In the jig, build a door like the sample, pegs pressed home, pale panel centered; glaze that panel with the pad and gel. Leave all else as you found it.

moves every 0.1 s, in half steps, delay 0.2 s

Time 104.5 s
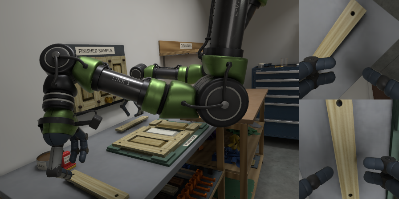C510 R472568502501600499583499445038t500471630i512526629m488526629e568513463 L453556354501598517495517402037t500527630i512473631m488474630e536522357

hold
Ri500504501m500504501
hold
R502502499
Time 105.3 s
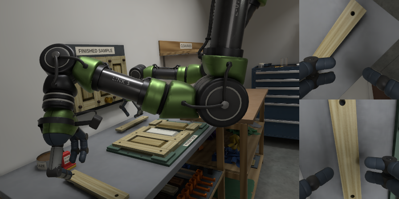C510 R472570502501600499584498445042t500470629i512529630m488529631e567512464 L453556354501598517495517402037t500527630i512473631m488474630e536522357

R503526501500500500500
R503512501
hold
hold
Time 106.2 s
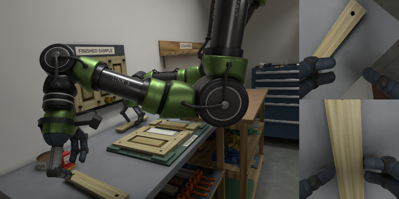C510 R471577503501600499584498445036t500473629i512526630m488526631e567512464 L453556354501598517495517402037t500527630i512473631m488474630e536523357

Ri500501498
Rt500500498i500501498
Rt500506499i500494499m500494499
Rt500504500i500495499m500495499
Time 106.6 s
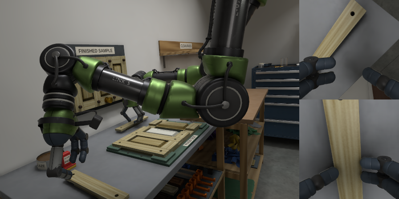C510 R472577502501600499584498445029t500477628i512524630m488523630e567512464 L453556354501598517495517402037t500527630i512473631m488474630e536522357

Rt500504500
Rt500505498i500494498m500494498
Rt500506498
Rt500507497m500494498
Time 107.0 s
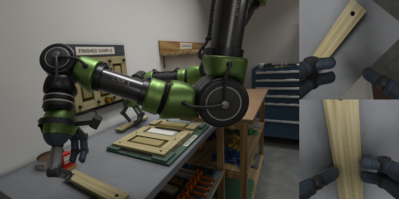C510 R471577503501600499584499445029t500477629i512523631m488523631e567512464 L453556354501598517495517402037t500527630i512473631m488474630e536522357

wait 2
Rt500508496i500492497m500492497 L503490501494518502500t500503500i500497500m500497500
L501484502489538502500
Rt500510496m500491497 L501488502482564505500t500503500
L499500503478580507500
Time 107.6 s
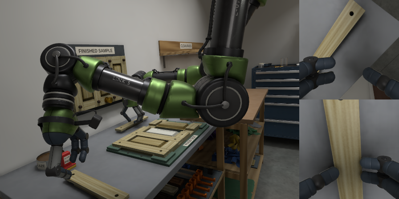C510 R471577503501600499584498445029t500477629i512523631m488523631e567512464 L453555354502599515486515402041t500529630i512471631m488472630e537523357

Rt500511495i500491496 L501508502479578509500
Ri500490496m500490496 L501508502482564509500
L502504499490538507500
R502498499t500512494i500489496m500489496
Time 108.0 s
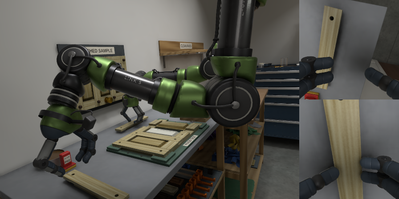C510 R471577503501600499584498445029t500478629i512523631m488523631e567512464 L453555354502600503448504415043t500531630i512470631m488471631e542523357

R502488499
R507476500500504500500t500513493m500488495
R528456503500520500500
R557444503500544500500t500514493i500488495
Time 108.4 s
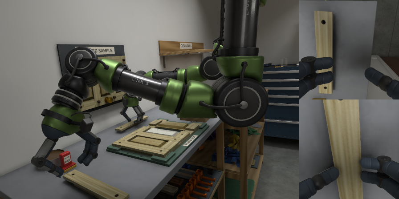C510 R471576502501600499584498445028t500477629i512523631m488523631e567512464 L453556354500600499438500421043t500531630i512470631m488471631e546523357

R592450495500570500500
R616468484500590500500t500515492i500487494m500487494 L503498501
R631484469500602500500
R636490459502608499500t500516491i500486494m500486494
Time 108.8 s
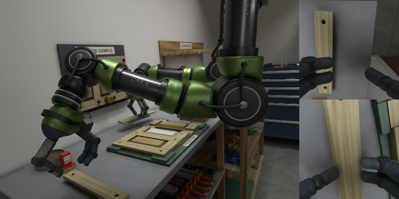C510 R485568502501600498559498420028t500477629i512523631m488523631e576517460 L453556354500600500438500421043t500531630i512470631m488471631e546523357

R636492452502610499500
R636494449502610499500t500517490i500485493m500485493
R635498447497606499500
R631502448494600499500t500518490m500484493
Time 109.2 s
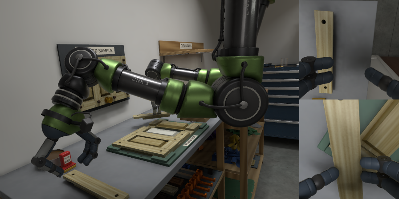C510 R505566495499600499507499400028t500477629i512523631m488523631e587521455 L453556354500600500439500421043t500531630i512470631m488471631e546523357

R604516458499580498500t500519489i500484492m500484492
R573528469502556496500
R537526483504530495500
R516516492t500520488i500483492m500483492
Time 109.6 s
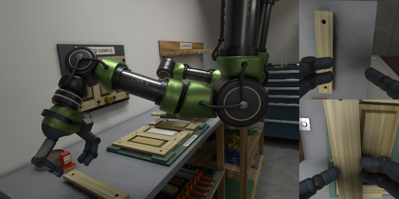C510 R527568487498600499450498413028t500478629i512523631m488523631e602523450 L453556354500600500439500421043t500531630i512470631m488471631e546523357

hold
Rt500521487i500482491m500482491
hold
Rt500522486i500481491m500481491
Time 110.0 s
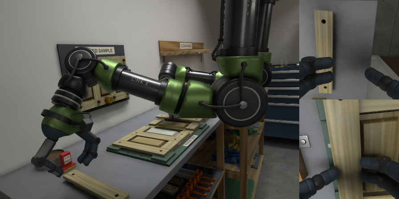C510 R528570486499600500445500417028t500478629i512523631m488523631e603523450 L452556354500600500439500421043t500531630i512470631m488471631e546523357

R503498501
hold
Rt500523485i500480490m500480490 L502498499
hold
Rt500524484i500479489m500479489
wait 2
R500500500498500501500
R499502503
R501506504
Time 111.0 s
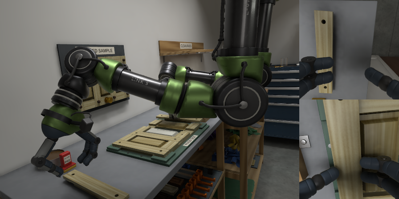C510 R528570486499600500445500416028t500478629i512523631m488523631e603523450 L452556354500600500439500421043t500531630i512470631m488471631e546523357

R502506506
R502508503
R501506502
R502504499
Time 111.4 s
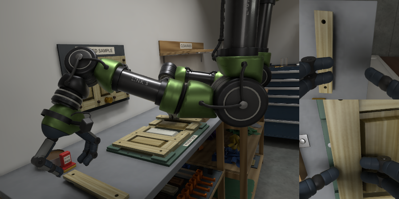C510 R528571487499600499445499416028t500478629i512523631m488523631e602523450 L452556354500600500439500421043t500531630i512470631m488471631e546523357

R503502498
R503502498
R501504497
hold
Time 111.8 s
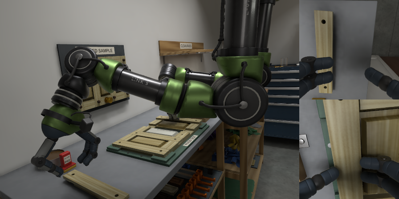C510 R528572486499600499445499416028t500478629i512523631m488523631e603523450 L452556354500600500439500421043t500531630i512470631m488471631e546523357

hold
hold
hold
R503502501
R502506499
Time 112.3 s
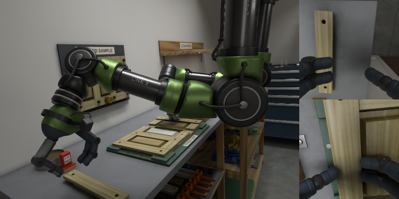C510 R528573486499600499445499416028t500478629i512523631m488523631e602523450 L452556354500600500439500421043t500531630i512470631m488471631e546523357

R502510499
R502510499
hold
hold
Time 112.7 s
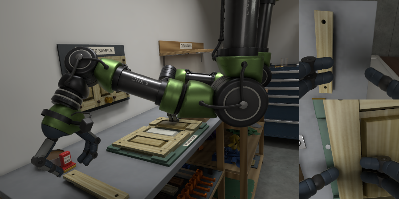C510 R528574486499600499445499416028t500478629i512523631m488523631e602523450 L452556354500600500439500421043t500531630i512470631m488471631e546523357

R502498499
hold
hold
hold
Rt500521487i500482491m500482491 L507504517
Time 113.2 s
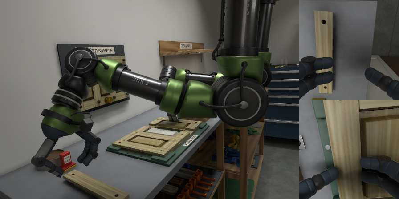C510 R528574486499600499445499416028t500478629i512523631m488523631e602523450 L452556354500600500439500421043t500531630i512470631m488471631e546523357

R503500501t500510496i500492497m500492497 L511514538
Rt500499500i500501500m500501500 L518540567502500499500
Rt500498500i500502500m500502500 L521564582
Rt500496500i500504500m500504500 L519574573
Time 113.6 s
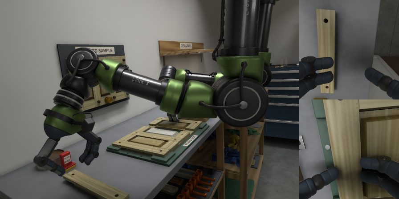C510 R528574486499600499445499416028t500477629i512523631m488523631e602523450 L453557357500600500439500421043t500531630i512470631m488471631e546523357

R502496499 L514564551
R502482499495500503500i500503500m500503500 L506540524
R506464501493500504500m500502500 L504518509
R524446522495492503500
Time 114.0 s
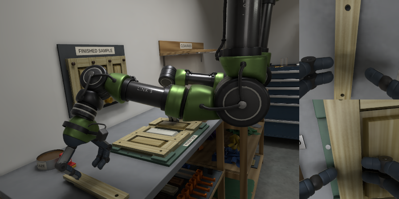C510 R528574486499600499445499416034t500474629i512526631m488525631e602523450 L456568369501600500439500421043t500531630i512470631m488471631e548523356

R546436549502484499500
R574444580505474497500t500499500i500499499m500499499
R592460600505468497500
R604474611503464498500
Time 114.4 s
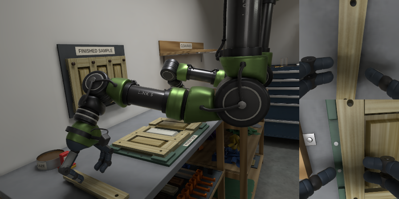C510 R532565491498600497450496413037t500473629i512527631m488527631e606523450 L456571370501600500439501421043t500531630i512470631m488471631e548523356

R607478616504462499500
R607480616504462499500
R607480616504462499500
R606480614503462498500
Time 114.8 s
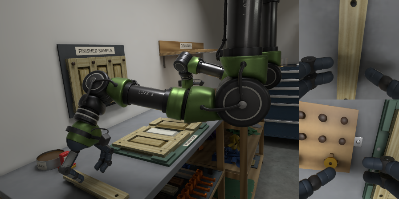C510 R548560508499600498467497406037t500473629i512526630m488526630e613523446 L456570370501600500439501421043t500531630i512470631m488471631e548523356

R601482611504464499500
R586484594504470499500
R566488571503476501500
R539492541
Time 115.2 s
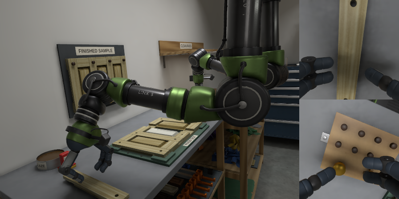C510 R568557530500600499492499400037t500473629i512526630m488526630e612523444 L456570370501600500439501421043t500531630i512470631m488471631e548523356

hold
R505498504502498499500
hold
hold
